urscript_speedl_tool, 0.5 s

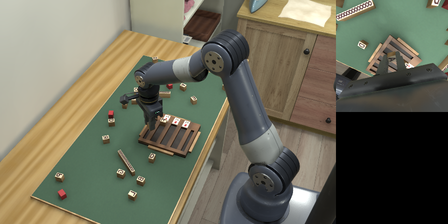R -58 984 948, 0 100 0, -52 0 86, 23. Base. Camera 1079, 0 70 72, 100 -1 0

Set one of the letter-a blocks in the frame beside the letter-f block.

speedl(in_tool([-0.107, 0.011, 0.027, 0.01, 0.00, -1.10]), a=5)
rq_move(233)
set_base([0.000, 0.000, 0.000])
